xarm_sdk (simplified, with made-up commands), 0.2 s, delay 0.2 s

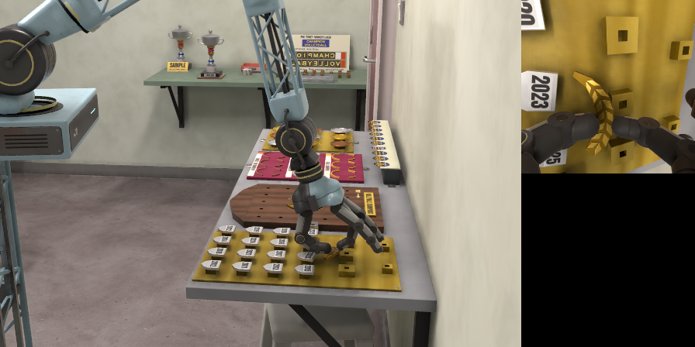R 728 -40 27, 33 -9 -94, 90 -26 34, 12, tips 0 -21 158, 30 95 176, 0 14 160, -30 95 176. Base. Camera 469 -1407 651, 6 95 -30, 100 -7 0
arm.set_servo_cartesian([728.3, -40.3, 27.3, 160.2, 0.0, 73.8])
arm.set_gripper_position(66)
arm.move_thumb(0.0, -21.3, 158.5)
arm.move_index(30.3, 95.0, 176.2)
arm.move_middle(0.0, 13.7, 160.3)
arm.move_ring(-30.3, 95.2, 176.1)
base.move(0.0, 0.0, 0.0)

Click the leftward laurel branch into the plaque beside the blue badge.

arm.set_servo_cartesian([728.5, -40.2, 42.7, 160.2, 0.0, 73.8])
arm.set_gripper_position(0)
arm.move_thumb(0.0, -17.6, 156.5)
arm.move_index(30.3, 95.6, 175.6)
arm.move_middle(0.0, 7.8, 157.2)
arm.move_ring(-30.3, 94.9, 176.4)
